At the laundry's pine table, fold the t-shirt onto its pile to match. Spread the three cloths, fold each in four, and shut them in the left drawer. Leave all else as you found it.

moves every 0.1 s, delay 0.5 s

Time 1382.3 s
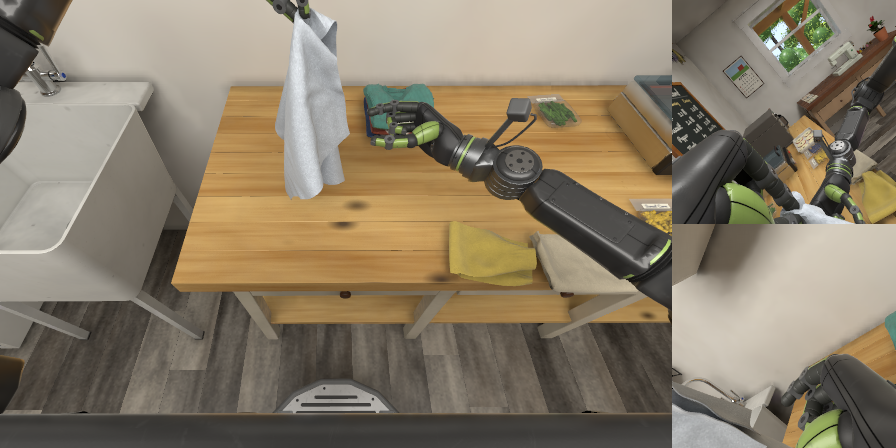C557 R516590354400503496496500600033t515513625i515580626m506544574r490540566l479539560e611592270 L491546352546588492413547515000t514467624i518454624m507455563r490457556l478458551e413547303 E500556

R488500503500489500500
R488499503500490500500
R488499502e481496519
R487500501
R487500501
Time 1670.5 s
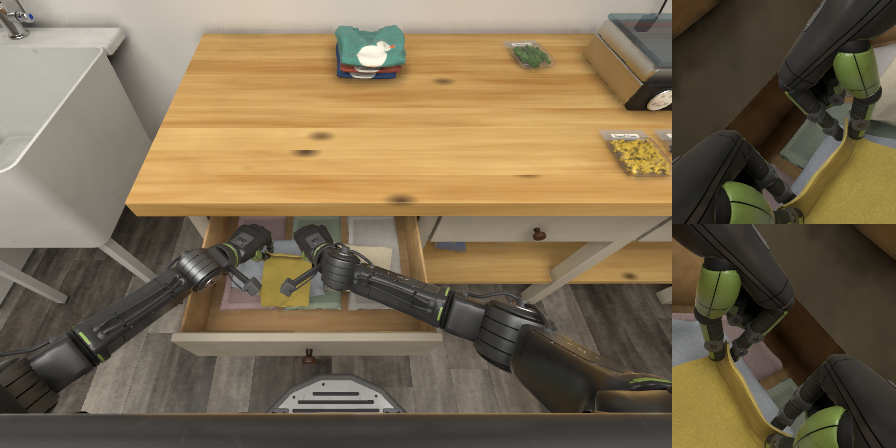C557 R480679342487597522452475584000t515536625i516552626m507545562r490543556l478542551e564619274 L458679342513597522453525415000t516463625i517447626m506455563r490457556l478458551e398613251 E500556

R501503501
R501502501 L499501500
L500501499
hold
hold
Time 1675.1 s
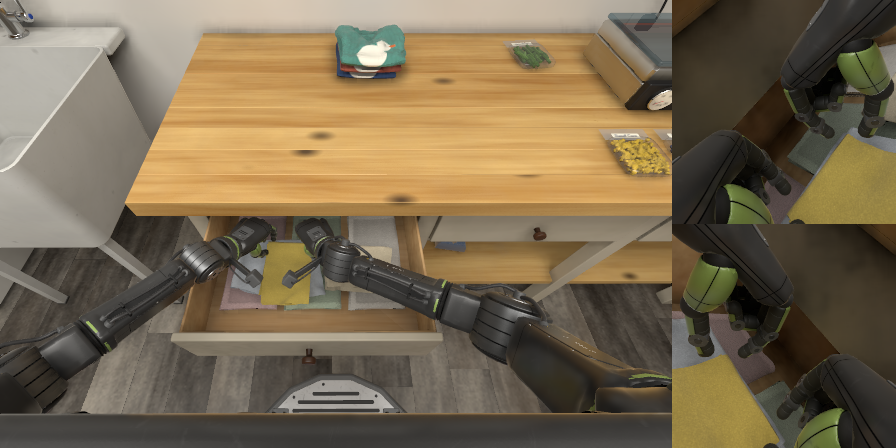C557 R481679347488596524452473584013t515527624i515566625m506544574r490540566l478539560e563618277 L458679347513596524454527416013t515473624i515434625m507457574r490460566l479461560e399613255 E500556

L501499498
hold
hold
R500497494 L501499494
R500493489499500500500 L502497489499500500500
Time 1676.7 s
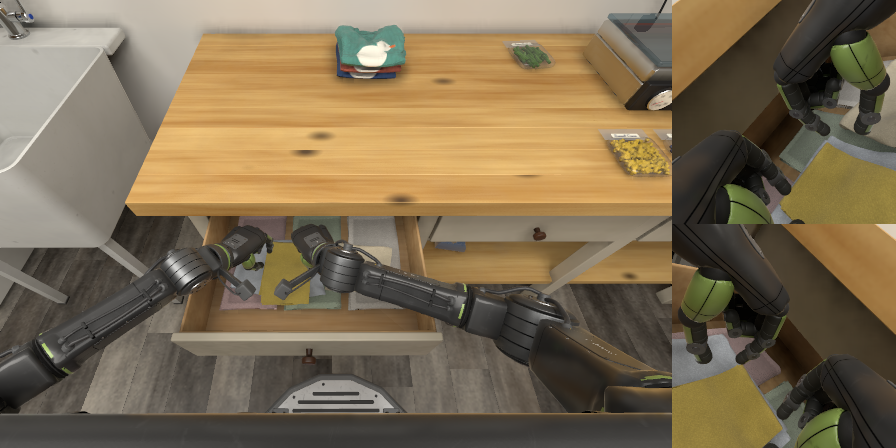C557 R481666332487598515453481586013t515527624i515566625m506544574r490540566l478539560e571617275 L459667332513598515454519413013t515473624i515434625m507457574r490460566l479461560e390608247 E500556

R498504489498492497500 L487470490498500503500
R498504490498493496500 L489470493499500503500
R497504492498492497500 L491470495499499502500
R497504492498492497500 L493470497501499500500
R497505493498492498500 L495469499504500499500
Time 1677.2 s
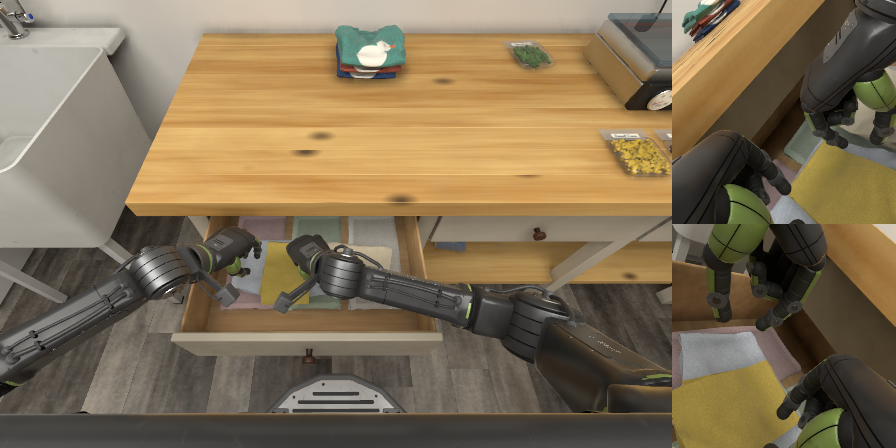C557 R480666323491599509443488581013t515527624i515566625m506544574r490540566l478539560e572616276 L454655323509599510454513412013t515473624i515434625m507457574r490460566l479461560e382599243 E500556

R496506493498492498500 L496469499506501498500
R495507494498491498500 L496468499506500497500
R494507495498491498500 L497469500505500497500
R495508496498492498500e492491512 L498470501506500497500
R494509496499492499500 L500470503507500496500
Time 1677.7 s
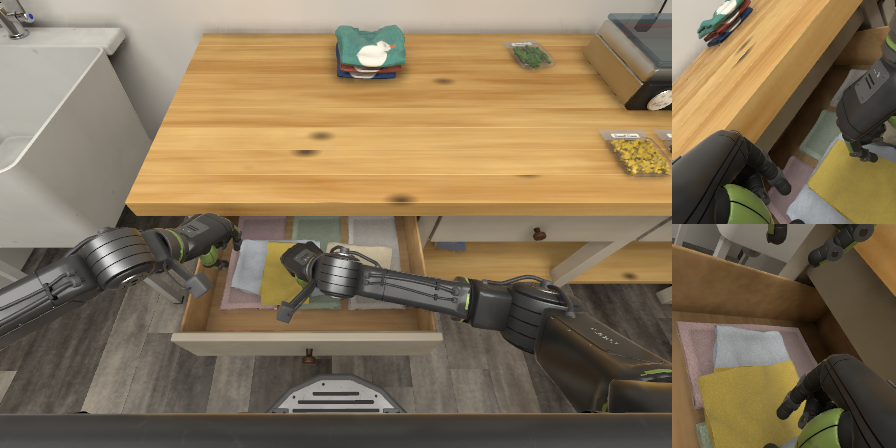C557 R479668319496600504431494572013t515527624i515566625m506544574r490540566l478539560e572614279 L448639320505599509454511412013t515473624i515434625m507457574r490460566l479461560e375587243 E500556

R494508497500492500500 L500473505508500496500
R495508497500493500500 L501476507508500496500
R497507498500494500500 L501481509507500496500
R497506498500495500500 L501486509505500497500
R498504499500497500500 L500491506504500498500
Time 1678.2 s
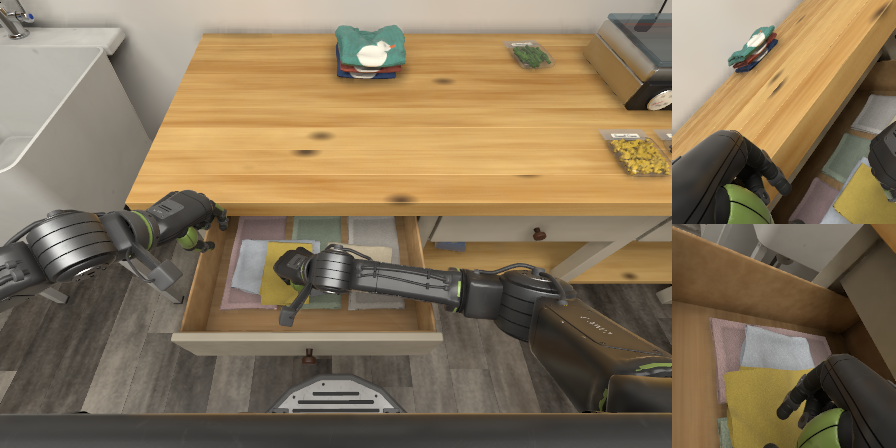C557 R475673316500600500420500559013t515527624i515566625m506544574r490540566l478539560e569611284 L446620321511597521455524414013t515473624i515434625m507457574r490460566l479461560e370574240 E500556

R499502498
hold
hold
R501500499
hold
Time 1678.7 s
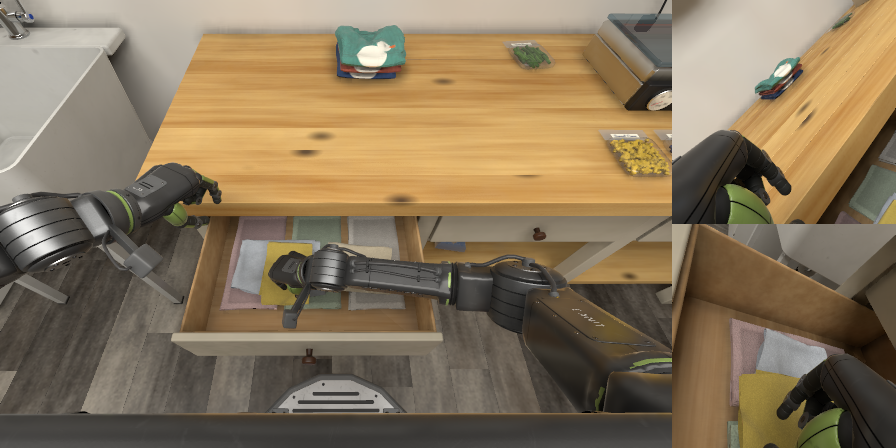C557 R473676315500600500414500550013t515527624i515566625m506544574r490540566l478539560e567610286 L447610326517593531457536417013t515473624i515434625m507457574r490460566l479461560e369572240 E500556

hold
hold
L500501498
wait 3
Rt504502501i500504501m500500501
Rt527514498i499522500m499502517r500499505l501500501
Rt546533486i503550491m498527544r498509535l500500514
Rt545549469i507563477m497579543r494552553l492523540
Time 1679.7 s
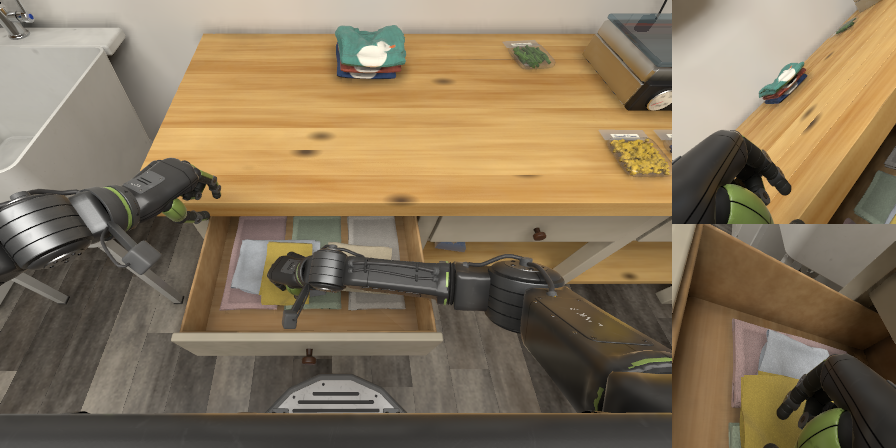C557 R473677315500600500413500550013t515527624i515566625m506544574r490540566l478539560e566610286 L447609327518593533457538418013t515473624i515434625m507457574r490460566l479461560e369572240 E500556

Rt519556458i508548476m499598512r492596529l482564536
Rt493547463i508522485m500578480r495586498l481576511
Rt489526478i505508492r499546482l488555487
Rt493507495i502500500m501510491l497521487
Rt499492506i495479517m500479515r501494504l499504496
Rt495478513i491445528m500430521r502457516l502480511
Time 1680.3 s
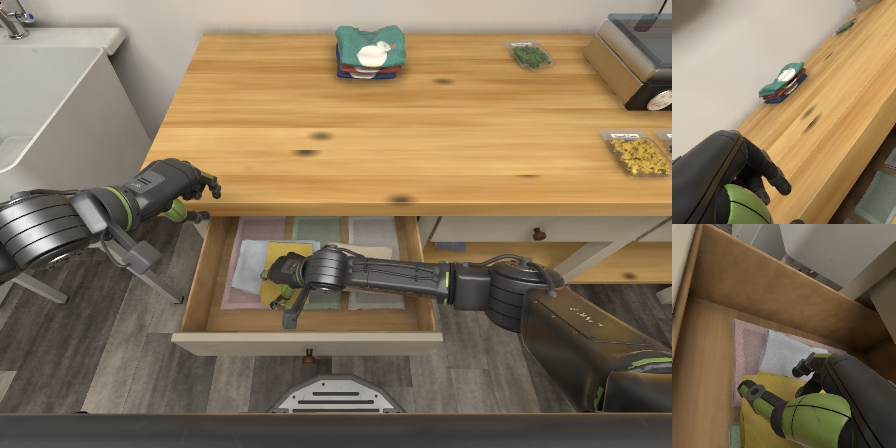C557 R473677315500600500413500550030t568567603i520626612m503598627r486570617l476549593e566610286 L447609327518593533457538418013t515473624i515434625m507457574r490460566l479461560e369572240 E500556

Rt483466512i492421520m501401487r505415497l511439508
Rt470458502i498434505m502423457r506418460l517426478
Rt472465494i501463496m502466457r505453451l513449458
Rt482478493i501486497l509484465
Rt490489498i500496499m500498493
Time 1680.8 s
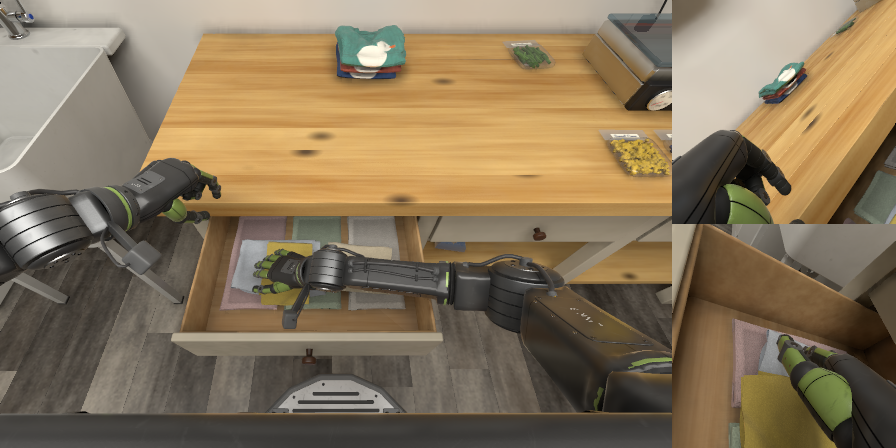C557 R472677315500600500413500550020t558597580i522627613m504637616r483632609l459617591e566610286 L447609327518593533457538418013t515473624i515434625m507457574r490460566l479461560e369572240 E500556

Rt496497498m500500495r500500494l501500496
Rt498498498i500501500
R500502499t499499498i500499500l500500499
R500504498
R500505498
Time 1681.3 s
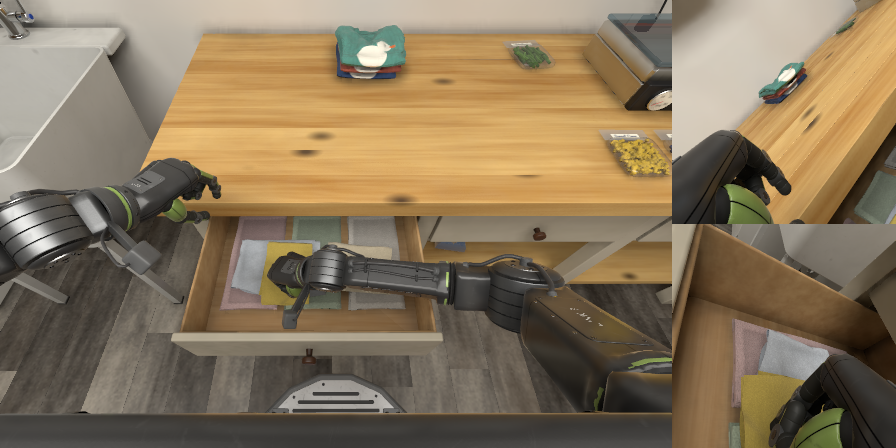C557 R473677315500600500413500550000t524547582i517550625m506544579r490540571l477539562e566610286 L447609327518593533457538418013t515473624i515434625m507457574r490460566l479461560e369572240 E500556

R500507498
R499508498
R499509498
R499508498
R500509498
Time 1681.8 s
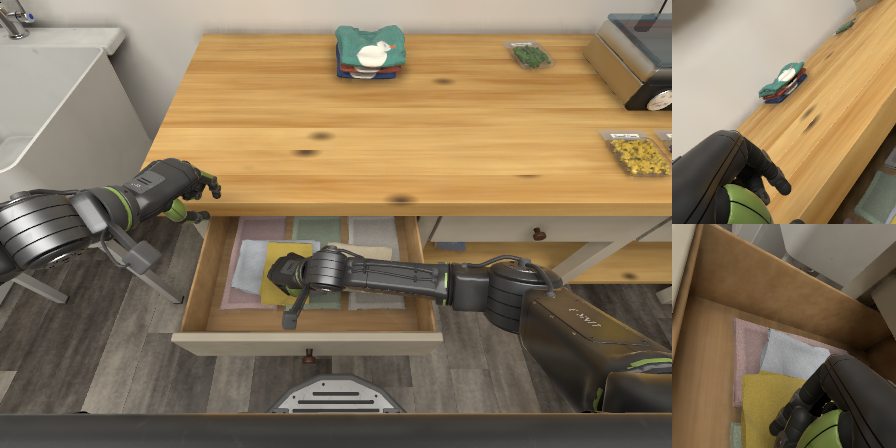C557 R472678315500600500413500550000t521544580i517548625m506544575r490540566l478539560e566610286 L447609327518593533457538418013t515473624i515434625m507457574r490460566l479461560e369572240 E500556

R501509498
R501508499
R501507499
R501505499
R501504499
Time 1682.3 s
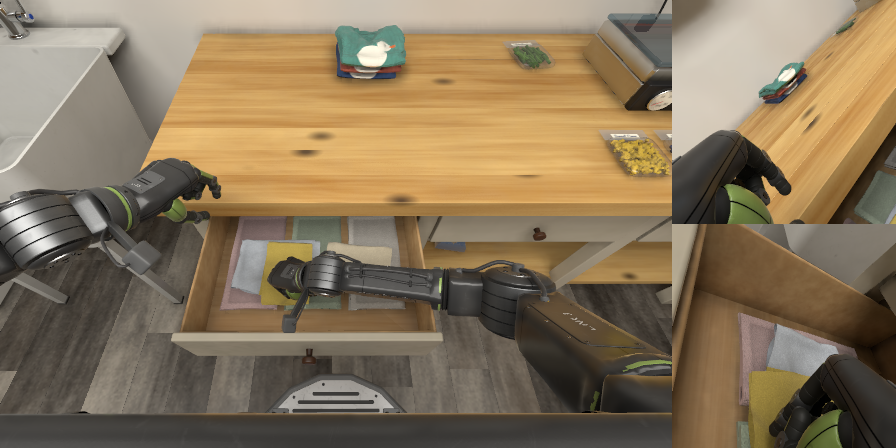C557 R472682315500600500413500550000t521544580i517548624m506544574r490540566l478539560e564612284 L447609327518593533457538418013t515473624i515434625m507457574r490460566l479461560e369572240 E500556

hold
R500501498
hold
hold
hold
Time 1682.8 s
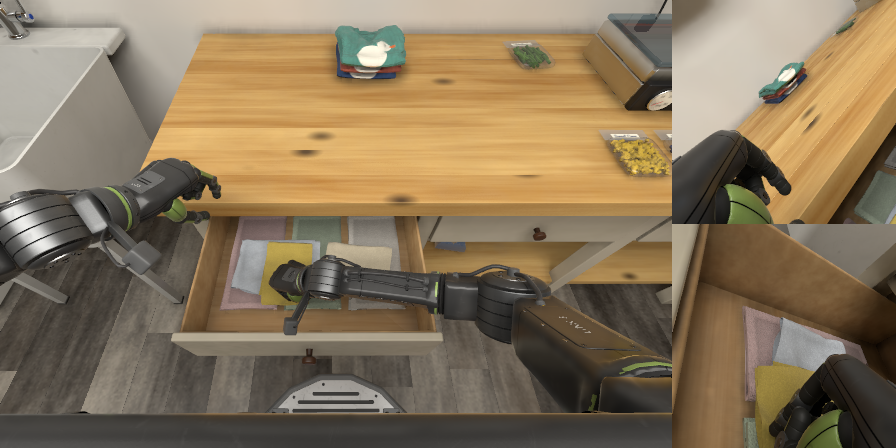C557 R472686315500600500413500550000t521544580i517548624m506544574r490540566l478539560e563613283 L447609327518593533457538418013t515473624i515434625m507457574r490460566l479461560e369572240 E500556

R501500499
R500500500
R500500501
R499501502
R500502501
R500502499
R501502499
hold
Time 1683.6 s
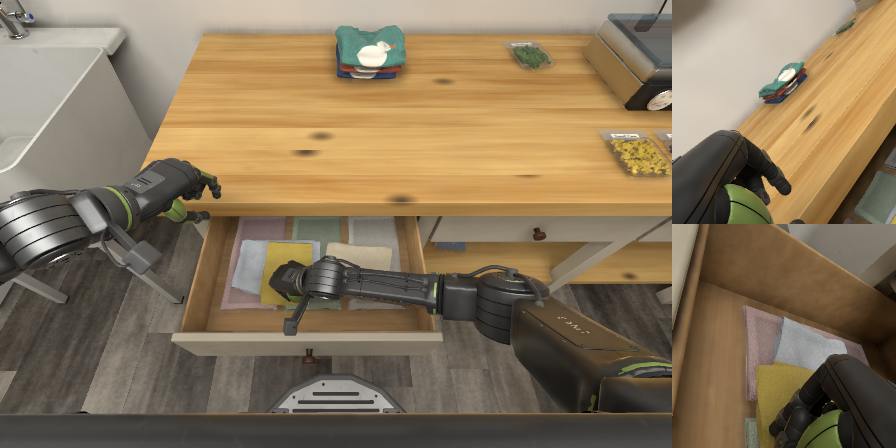C557 R472687315500600500413500550000t521544580i517548624m506544574r490540566l478539560e562613283 L447609327518593533457538418013t515473624i515434625m507457574r490460566l479461560e369572240 E500556

R501501498
hold
hold
hold
R501500499
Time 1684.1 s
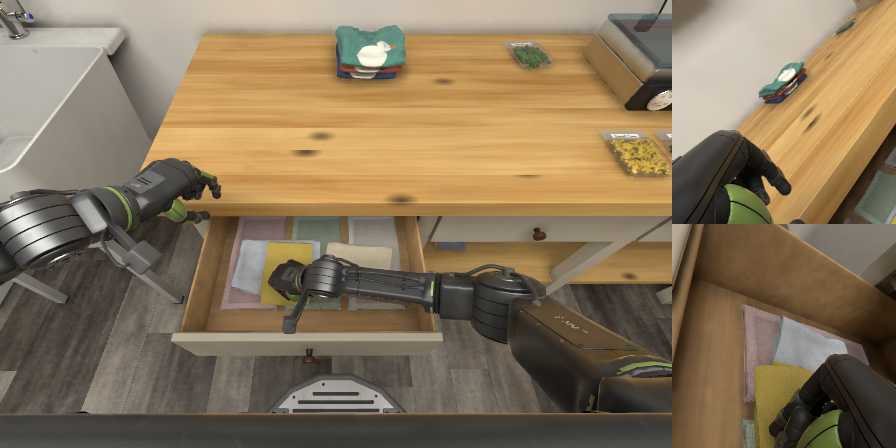C557 R471688316500600500413500550000t521544580i517548624m506544574r490540566l478539560e561613283 L447609327518593533457538418013t515473624i515434625m507457574r490460566l479461560e369572240 E500556

R501501499
R501502500
R501502499
R501502499
R501502499
R501502499
R501502499
